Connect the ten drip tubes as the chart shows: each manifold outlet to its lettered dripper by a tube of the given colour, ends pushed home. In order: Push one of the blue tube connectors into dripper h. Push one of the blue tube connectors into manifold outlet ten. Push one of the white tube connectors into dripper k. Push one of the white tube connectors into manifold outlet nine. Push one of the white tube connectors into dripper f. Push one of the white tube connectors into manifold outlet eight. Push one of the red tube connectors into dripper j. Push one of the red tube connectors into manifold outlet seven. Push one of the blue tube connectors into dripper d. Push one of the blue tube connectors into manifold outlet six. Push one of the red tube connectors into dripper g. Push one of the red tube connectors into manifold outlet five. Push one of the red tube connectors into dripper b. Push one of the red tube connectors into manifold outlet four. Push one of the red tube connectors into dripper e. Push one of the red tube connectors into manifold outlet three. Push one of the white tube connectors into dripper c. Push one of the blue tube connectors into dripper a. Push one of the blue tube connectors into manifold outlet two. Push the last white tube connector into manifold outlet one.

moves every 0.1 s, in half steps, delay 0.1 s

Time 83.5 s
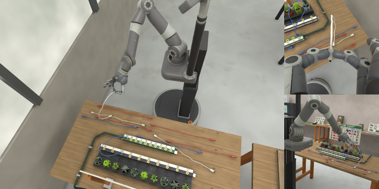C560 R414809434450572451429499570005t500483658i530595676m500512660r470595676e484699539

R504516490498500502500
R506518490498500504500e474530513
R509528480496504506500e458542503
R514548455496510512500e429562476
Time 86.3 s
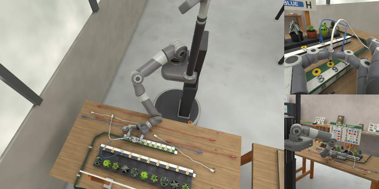C560 R438868358419506442442500581005t500483658i530595676m500512660r470595676e459791454

R500502502
R500506502
R500508500
R500508500e506500492
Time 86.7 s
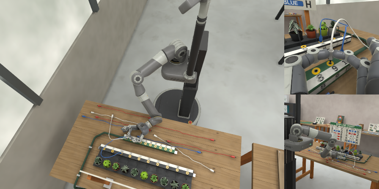C560 R438869358419506442442500581005t500483658i530595676m500512660r470595676e459791454

R500510500
R500510500
R500512502
R500512502
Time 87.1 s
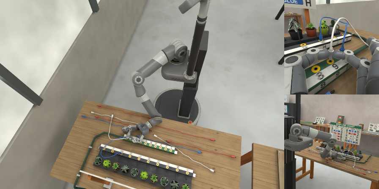C560 R438871358419506442442500581005t500483658i530595676m500512660r470595676e460792453

hold
R500508500
hold
R500506502
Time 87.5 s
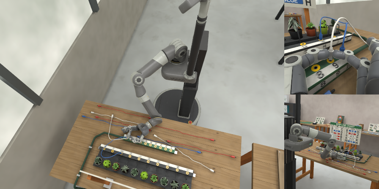C560 R438872358419506442442500581005t500483658i530595676m500512660r470595676e460793452

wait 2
R500502502t500509495m500487493
R500500500t500501500m500499500
Rt500498500m500501500
Rt500497500m500503500
